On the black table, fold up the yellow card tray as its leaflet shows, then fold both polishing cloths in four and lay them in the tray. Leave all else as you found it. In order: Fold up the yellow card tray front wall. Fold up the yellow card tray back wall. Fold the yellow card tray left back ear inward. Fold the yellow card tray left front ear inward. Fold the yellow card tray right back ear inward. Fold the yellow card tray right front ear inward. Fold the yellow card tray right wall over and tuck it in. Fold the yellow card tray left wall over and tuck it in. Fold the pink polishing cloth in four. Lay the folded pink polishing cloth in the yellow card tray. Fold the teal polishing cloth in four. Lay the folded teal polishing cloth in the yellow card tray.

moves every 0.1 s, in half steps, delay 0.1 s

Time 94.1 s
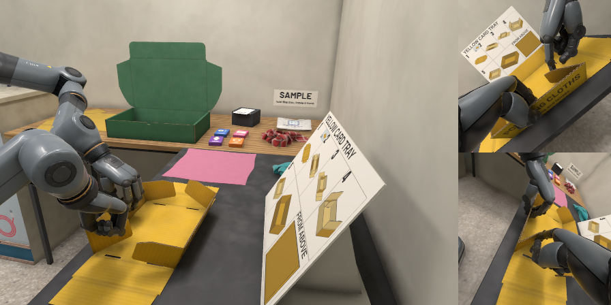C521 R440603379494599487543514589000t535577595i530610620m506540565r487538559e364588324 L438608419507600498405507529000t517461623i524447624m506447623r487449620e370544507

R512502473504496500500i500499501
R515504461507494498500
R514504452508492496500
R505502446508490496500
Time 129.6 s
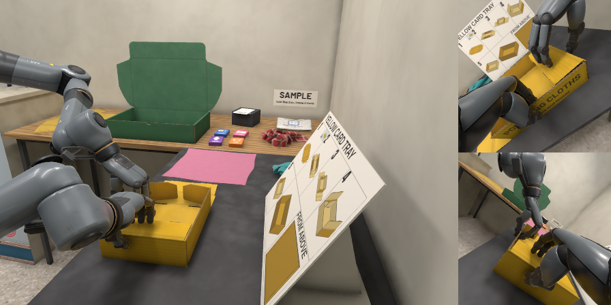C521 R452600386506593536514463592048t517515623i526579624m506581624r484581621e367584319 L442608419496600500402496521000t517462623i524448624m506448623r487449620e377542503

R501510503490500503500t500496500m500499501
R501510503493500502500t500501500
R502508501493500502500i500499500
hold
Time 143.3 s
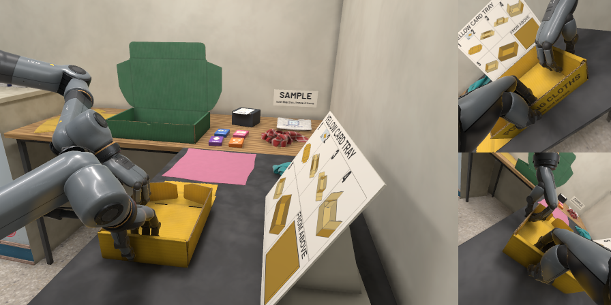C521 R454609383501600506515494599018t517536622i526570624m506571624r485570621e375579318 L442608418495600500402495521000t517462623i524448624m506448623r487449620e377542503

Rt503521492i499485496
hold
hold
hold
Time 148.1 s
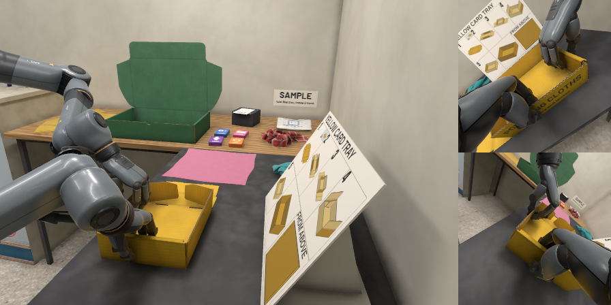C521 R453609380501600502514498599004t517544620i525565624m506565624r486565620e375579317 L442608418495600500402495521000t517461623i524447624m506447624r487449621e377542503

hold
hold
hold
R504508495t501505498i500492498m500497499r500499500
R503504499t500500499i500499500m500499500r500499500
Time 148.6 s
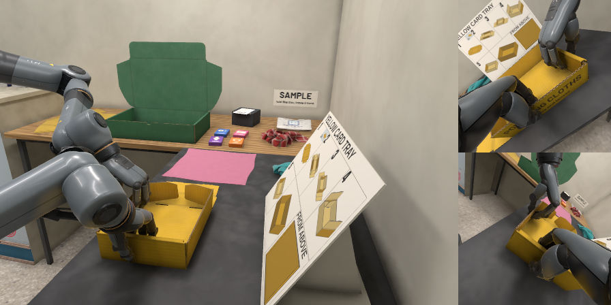C521 R453609380500600502514498599004t517544621i525565624m506565624r486565620e375578317 L442608418495600500402495521000t517461623i524447624m506447624r487449621e377542503

R504502501t500499500i500501500m500501500r500501500
R504500506t500499500i500502500m500502500r500502500
R504496508t500498500i500502500m500502500r500503500
R503494510t500497500i500502500m500503500r500503500
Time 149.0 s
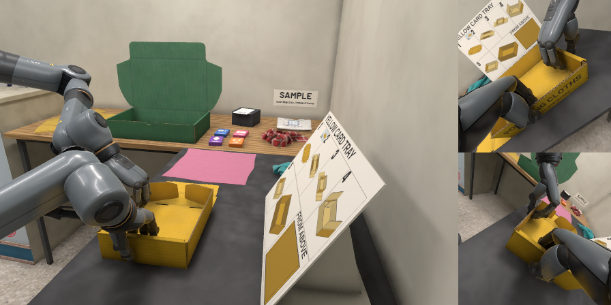C521 R454609381500600501515499599009t517541621i525567625m506567624r486567620e376578318 L442608418495600500402495521000t517462623i524447624m506448624r487449620e377542503

R502494507t500484501i501508500m500508500r499508500
Rt500478502i501507500
Rt500483502i500504500m500504501r500504500
Rt500493501i500499500m500499501r500500501
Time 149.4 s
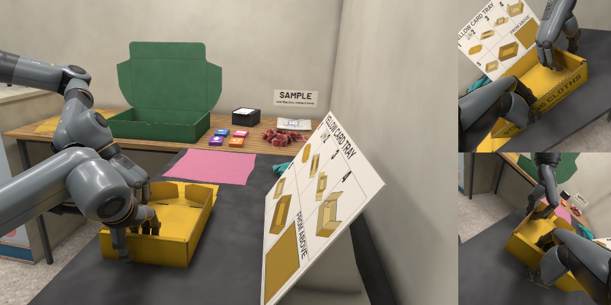C521 R454608382500600501514499599036t517522623i526574625m506575624r485574620e376578318 L442608418495600500402495521000t517462623i524447624m506448624r487449620e377542503

Ri500499500
Rm500499500r500499500
hold
hold
R499500502
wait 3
R504486500509500499500t500494500i501506500m500506500r499506500e496506505
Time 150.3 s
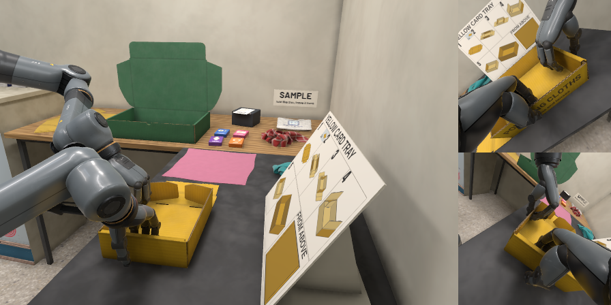C521 R454608382500600501514499599036t517521623i526573625m506573625r485573621e376578318 L442608418495600500402495521000t517462623i524447624m506448624r487449620e377542503

R510472497518500498500t500489500i501511500m500511500r499511500
R511466493520500497500
R510468491523500496500
R504472491523500496500
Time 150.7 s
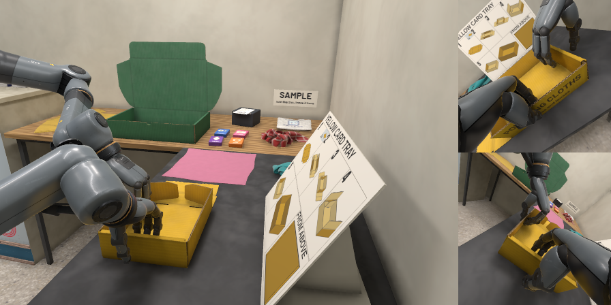C521 R456602381502599515514485598056t517511623i527583625m506584625r484584621e375579318 L442608418495600500402495521000t517462623i524447624m506448624r487449620e377542503

R500474489522500498500t500499500
R500476487524502498500 Lt502478490m500505497
R499480487525502497500
R497488484520500497500
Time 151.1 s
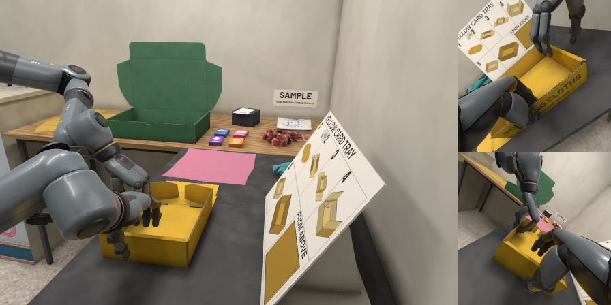C521 R455596379505595532514467593058t517510623i527584625m506584625r484584621e371581317 L442608418495600500402495521000t517462623i524447624m506448623r487449620e377542503

R498494482515500499500
R497502480511500500500
R497508480507500498500
R499512487
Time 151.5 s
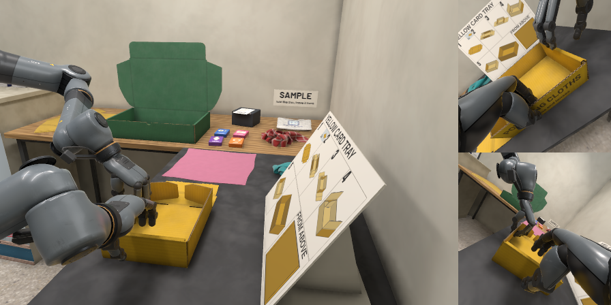C521 R455596375506591540514459590058t517509623i527584625m506584625r484584621e368582315 L442608418495600500402495521000t517462623i524447624m506448623r487449620e377542503

R500514496
R500516500
R500518500
R502516501
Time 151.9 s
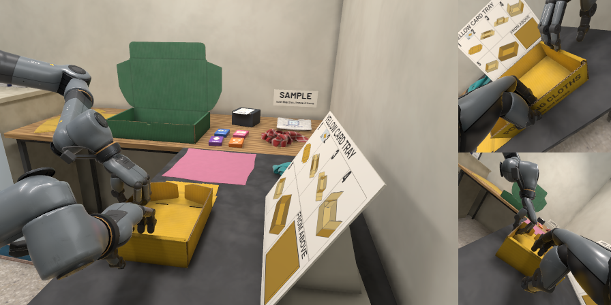C521 R455599374506591541513459590058t517509623i527584625m506584625r484584621e367583316 L442608418495600500402495521000t517462623i524447624m506448623r487449620e377542503

R501514503
R499514502
hold
Rm500498500
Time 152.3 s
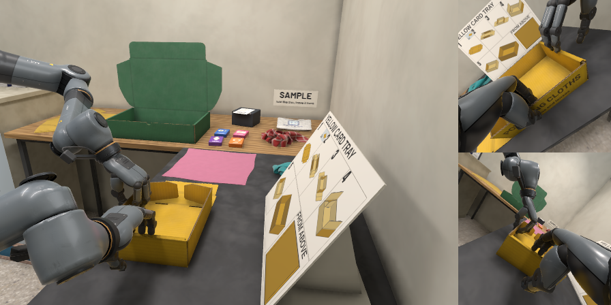C521 R455600375507591542513458590060t517509623i527585624m506586624r484584621e367583316 L442608419495600500402495521000t517462623i524447624m506448623r487449620e377542503

Ri500498500
Rm500497500
Le488530498
Ri500497501m500497501 Le472562494
Le464578487
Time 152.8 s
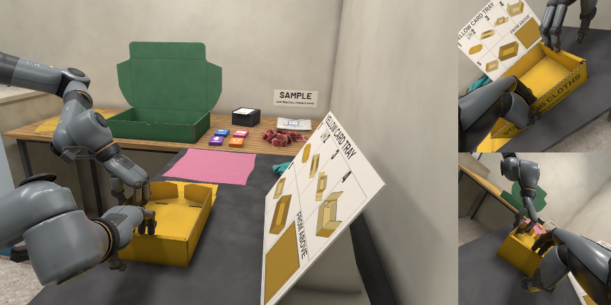C521 R455600375507591542513458590059t517509623i527585624m506586624r484584621e367583316 L442608419495600500402495521000t517462623i524447624m506448623r487449620e374548502

Rm500496501 Le463580480
Ri500497500 Le460580474
Le459580467
Ri500497500 L502504501e460578459
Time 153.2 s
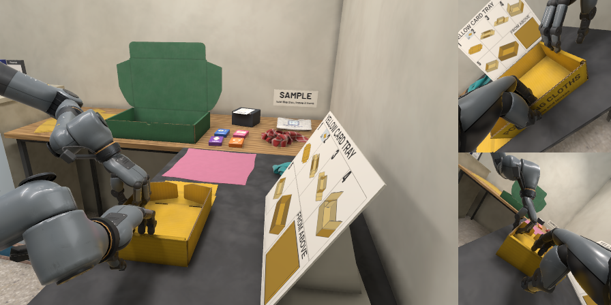C521 R455600375507590542513457590059t517509623i527584625m506585625r484584621e367583316 L442608419495600500402495521000t517462623i524447624m506448623r487449620e366564497

Rm500496500 Le458576452
Ri500497500 Le457572443
Le456568436
L501504503e456562430
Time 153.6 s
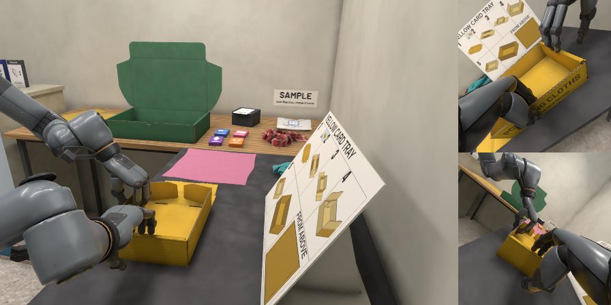C521 R455600375507590542513457590058t517509623i527584625m506584625r484584621e367583316 L442608418495600500402495521000t517462623i524447624m506448623r487449620e358579486

Le458556424
R501512498t500501500r500499500 Lt503479492r500505498e460550419
R501494498497502503500t500506500i499494500m500499500r500495500 L501504503503500499500t501490497i500506498m500502499r500502499e471534436
R500466496495508502500i500495500 L501500503t500500499i500499500m500499500r500499500e486514469
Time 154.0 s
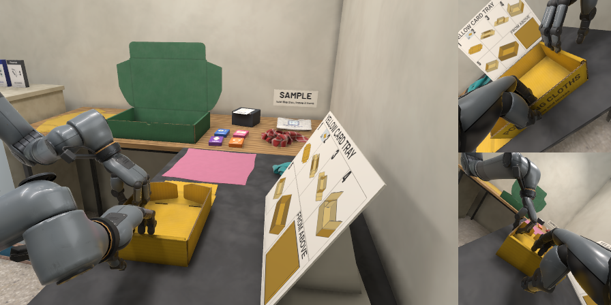C521 R455599374507591542514458590056t517511623i527582625m506584625r484583621e367583316 L442608418495600500402495521000t517462623i524447624m506448623r487449620e350589471

R495444492493516502500t500505500i500495500m500501500r500495500 L501498503t500501500
R483438483492524504500t500499500i500499500m500499500r500496500 L501494503t500501500i500498500m500498500r500498500
R474446473492528504500t500506500i500496500m500497500 L499474502t500501500i500498500m500498500r500498500
R471454468490530503500t500502500i500497500m500497500 L498446499t500502500i500497500m500496500r500496500
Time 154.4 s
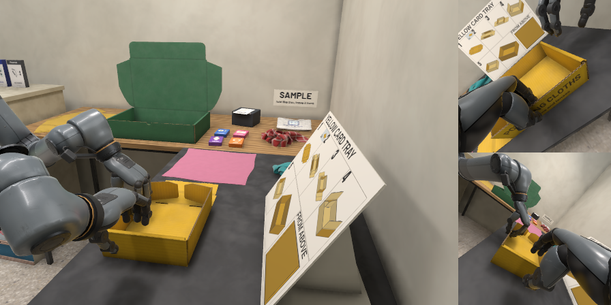C521 R452588371511593535529463588048t517515623i526578625m506583625r485577621e362583311 L442606419495600501402495521003t517465623i524445624m506446623r487447620e351589470

R471460468492532504500t500502500i500498500m500495500 L500428500t500509500i501490500m500490501r499487500
R473466470492532505500m500495500 L500426500t500513500i501485501m500485501r498482500
R474470473491530507500t500502500i500498500m500499500e471506491 L496430505499506497500i501487501m500487501
R474472473490530509500t501512498i500494499m500498499 L489434511496514492500
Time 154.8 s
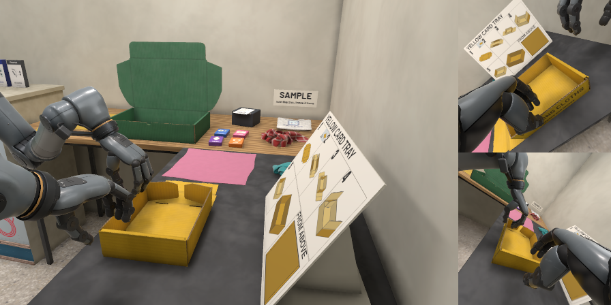C521 R446580364515595526550470581042t517518623i526575625m506578625r485576621e354584308 L441591419496600500403496523028t517476623i526431625m506431624r485430620e356587469

R472474472490530509500t499500500i500501500m500498500 L474438522495520490500
R472476472490530509500t500497500 L459440534496524488500
R473478475491530507500i500503500 L450444543495526485500
R474480478489530507500i500501500 L446450546495528485500
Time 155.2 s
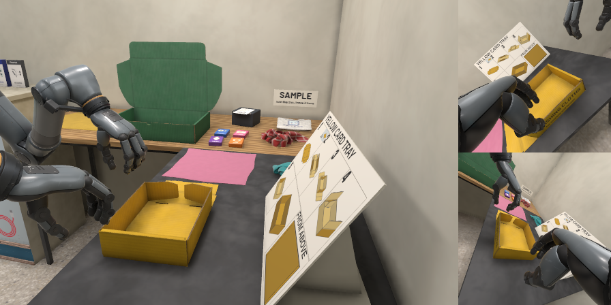C521 R440575358514598517570478569040t517519623i526576625m506576625r485576621e350584306 L434578426506600497408506538033t517478623i526429625m506429624r485428620e352587475

R473484481490530509500 L448458540495528485500
R473486486490530509500 L456466533494526487500
R476490489493526508500 L466474523493522491500e467516479
R481492493496520505500e498506512 L477480517492518493500e484532413
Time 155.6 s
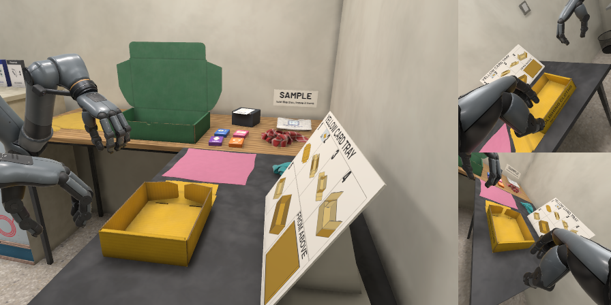C521 R434572354511599508584487553041t517518623i526576625m506576625r485576621e348584304 L425570433514598490418517554033t517478623i526429625m506429624r485428620e342589477

R488492493496518505500e504532563 L484482513494516493500e502534342
R487492495496518505500e513552629 L482488513496516494500e517516314
R482492497497520507500e516550673 L484494509497512497500e518496351
R480492501497518507500e513528652 L492498505498506499500e513492426
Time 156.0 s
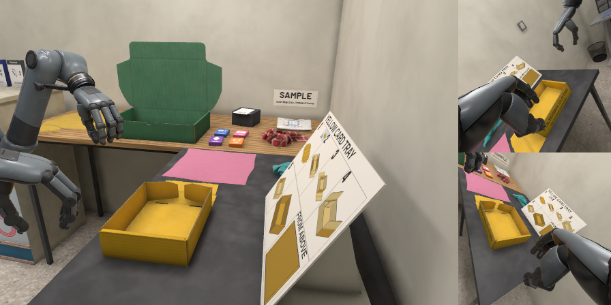C521 R431570352508600505591490540041t517518623i526576625m506576625r485576621e350593327 L422567435518597484426524562033t517478623i526429625m506428624r485428620e343593444

R488496504496510505500e508508582
L500500500
hold
R501500498500500500500
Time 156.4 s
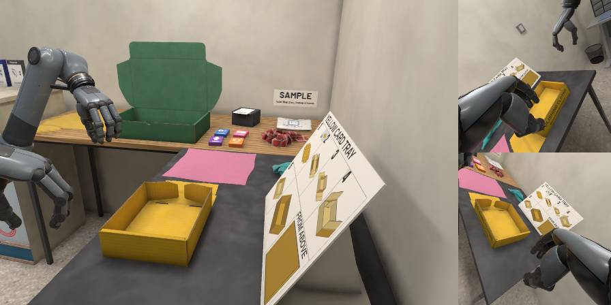C521 R429570352506600504593493535041t517518623i526576625m506576625r485576621e351594338 L421567435517597483426524563033t517478623i526429625m506428624r485428620e344593442

hold
hold
R499498502 L499500502
hold
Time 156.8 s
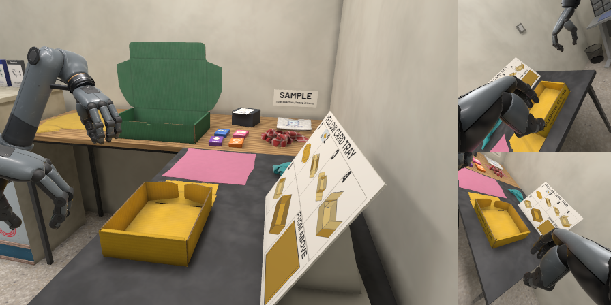C521 R429570352506600504593493535041t517518623i526576625m506576625r485576621e351594338 L421567435517597483426524563033t517478623i526429625m506428624r485428620e344593442

R498500499 Le503498493
L499500502
R499500502
hold
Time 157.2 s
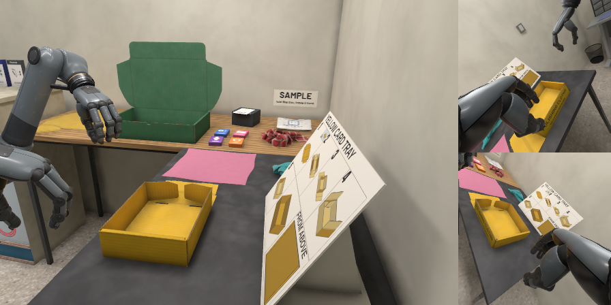C521 R429570352506600504593493535041t517518623i526576625m506576625r485576621e351594338 L421567435517597483426524563033t517478623i526429625m506428624r485428620e344593441

B500500503
B500500510
B500500520
Le507492471 B500500529
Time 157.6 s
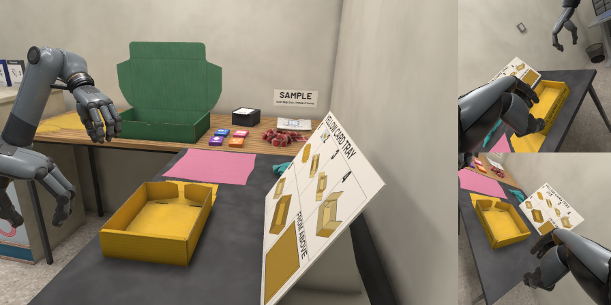C521 R430570355506600504592493538041t517518623i526576625m506576625r485576621e353594339 L420567438518597484424524561033t517478623i526429625m506428624r485428620e343593442

B500500537
B500500544
L500498496500500500500 B500500497
L500498494 B500500498
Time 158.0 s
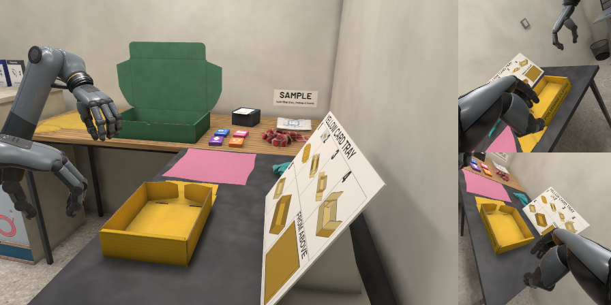C521 R431569359506600504591493540041t517518623i526576625m506576625r485576621e354594340 L419567442518597485422523559033t517478623i526429625m506428624r485428620e342592441

hold
hold
hold
hold
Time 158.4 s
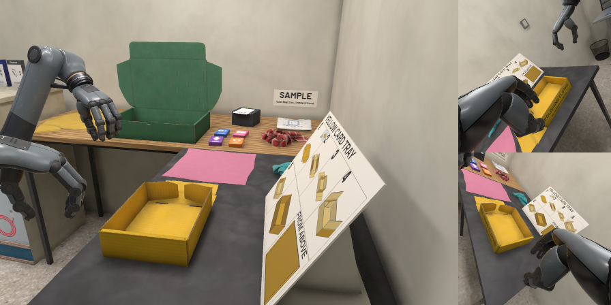C521 R431569359506600504591493540041t517518623i526576625m506576625r485576621e354594340 L419567442518597485422523559033t517478623i526429625m506428624r485428620e342592441

hold
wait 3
L500500500
hold
hold
